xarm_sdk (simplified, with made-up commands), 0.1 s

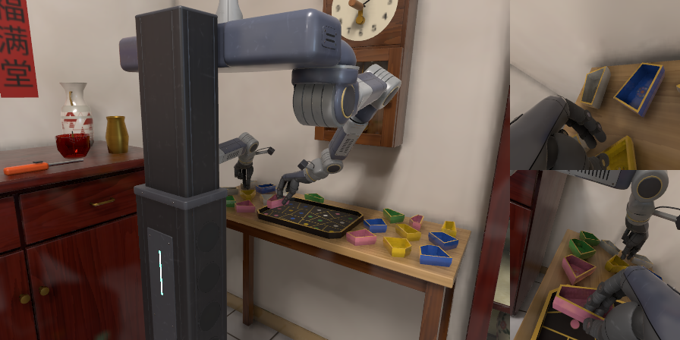R 447 117 69, -19 28 -94, 21 95 23, 0, tips 15 40 124, 24 55 125, 7 54 125, -10 43 56, -22 42 51. L 571 389 49, 0 0 -100, -68 -74 0, 12, tips 15 -33 124, 24 -60 126, 6 -60 125, -10 -40 66, -21 -39 60. Base. Camera -550 -532 452, 77 60 -22, 62 -79 1
right.set_servo_cartesian([447.2, 117.2, 69.0, 166.0, -14.0, 170.9])
right.set_gripper_position(0)
right.move_thumb(15.4, 40.3, 124.3)
right.move_index(23.9, 54.9, 125.1)
right.move_middle(6.7, 54.1, 125.5)
right.move_ring(-10.0, 43.4, 56.2)
right.move_little(-21.9, 41.8, 50.8)
left.set_servo_cartesian([570.5, 388.8, 48.9, -179.8, 0.0, -42.5])
left.set_gripper_position(110)
left.move_thumb(15.2, -33.0, 124.4)
left.move_index(23.7, -60.4, 125.8)
left.move_middle(6.0, -60.4, 125.2)
left.move_ring(-9.9, -40.3, 66.0)
left.move_little(-21.2, -38.9, 60.0)
base.move(0.0, 0.0, 0.0)

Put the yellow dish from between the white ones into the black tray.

right.set_servo_cartesian([446.5, 117.4, 68.9, 166.0, -14.0, 171.5])
right.move_thumb(16.3, 55.2, 118.9)
right.move_index(22.3, 47.8, 122.4)
right.move_middle(6.0, 46.7, 121.7)
right.move_ring(-10.2, 43.6, 56.1)
right.move_little(-21.3, 41.0, 51.5)
left.set_servo_cartesian([570.5, 388.5, 49.2, -179.8, 0.0, -42.5])
left.set_gripper_position(111)
left.move_thumb(15.2, -32.9, 124.4)
left.move_index(23.3, -60.3, 125.6)
left.move_middle(6.8, -60.9, 125.4)
left.move_ring(-10.0, -40.7, 66.0)
left.move_little(-20.6, -38.9, 60.1)
base.move(0.0, -0.1, 0.0)
